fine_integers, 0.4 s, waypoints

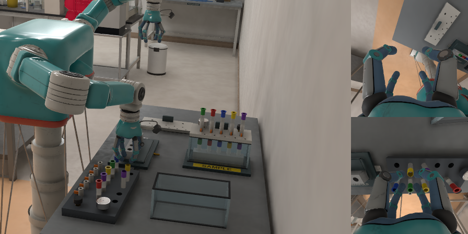R 350 -264 930, 0 0 -100, -77 -64 0, 28, tips 0 -21 123, 21 0 123, 0 21 123, -21 0 123. L 316 439 1168, -1 0 -100, 92 -39 -1, 71, tips 0 42 123, 42 0 123, 0 -42 123, -42 0 123. Base. Camera 551 -1518 1555, -5 93 -36, 99 8 8
34967,-26351,93019,-28447,13291,69,2833,0,-2084,12347,2130,0,12309,0,2089,12278,-2118,0,12326,31607,43939,116841,-26118,-17370,120,7073,0,4184,12272,4196,0,12268,0,-4229,12268,-4173,0,12290,0,0,0

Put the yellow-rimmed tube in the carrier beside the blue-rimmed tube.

35082,-26563,88966,-28510,13307,13,2839,0,-2082,12352,2141,0,12305,0,2101,12274,-2130,0,12323,31636,43972,116813,-26121,-17367,121,7093,0,4281,12271,4226,0,12270,0,-4241,12264,-4230,0,12288,-2,0,-2
